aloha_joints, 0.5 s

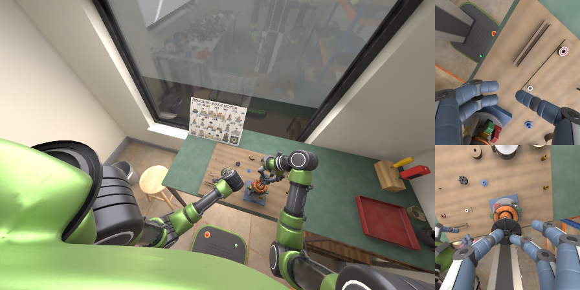R joints -4 2 124 41 -110 121, 442 -133 264, 1 -2 -100, -13 -99 2, 27, tips 0 -15 146, 12 48 147, -12 10 147. L joints -37 -8 107 -35 -83 -114, 401 55 109, -3 -2 -100, 87 50 -3, 24, tips 0 21 129, 12 -21 130, -12 -20 131. Torso joints 802. Base. Camera 102 21 947, 54 17 -82, 29 -96 0
[-0.642, -0.139, 1.870, -0.606, -1.452, -1.990, 0.19, 0.000, 0.021, 0.129, 0.012, -0.021, 0.130, -0.012, -0.020, 0.131, -0.063, 0.028, 2.166, 0.717, -1.924, 2.109, 0.21, 0.000, -0.015, 0.146, 0.012, 0.048, 0.147, -0.012, 0.010, 0.147, 0.802, 0.000, 0.000, 0.000]

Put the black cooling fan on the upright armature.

[-0.641, -0.140, 1.871, -0.606, -1.452, -1.990, 0.19, 0.000, 0.021, 0.130, 0.012, -0.019, 0.130, -0.012, -0.020, 0.130, -0.075, 0.016, 2.144, 0.712, -1.892, 2.101, 0.09, 0.000, -0.012, 0.145, 0.012, 0.048, 0.147, -0.012, 0.005, 0.145, 0.802, 0.000, 0.000, 0.000]
